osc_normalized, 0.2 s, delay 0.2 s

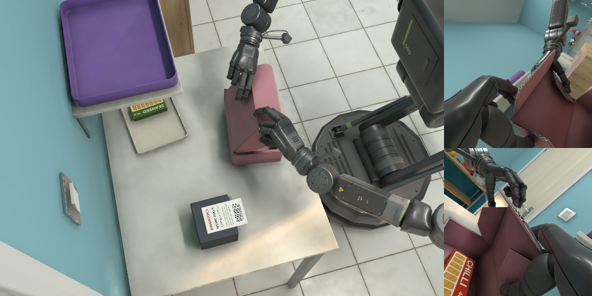R 590 -69 157, 40 46 -79, 27 77 58, 62, tips 17 7 125, 23 84 125, 7 83 125, -10 41 65, -21 39 59. L 574 77 198, 57 -63 -53, -1 64 -77, 64, tips 15 -7 124, 23 -86 126, 7 -85 125, -10 -40 66, -21 -39 59. Base. Camera 809 612 1249, -10 -43 -90, -97 25 -2

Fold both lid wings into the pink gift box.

[0.000, 0.000, 0.000, 0.000, 0.000, 0.000, -0.24, 0.000, 0.000, 0.000, 0.000, 0.000, 0.000, 0.000, 0.000, 0.000, 0.000, 0.000, 0.000, 0.000, 0.000, 0.000, -0.008, -0.017, -0.001, 0.000, 0.000, 0.000, -0.30, -0.001, -0.006, 0.005, 0.000, 0.000, 0.000, 0.000, 0.000, 0.000, 0.000, 0.000, 0.000, 0.000, 0.000, 0.000, 0.000, 0.000, 0.000]
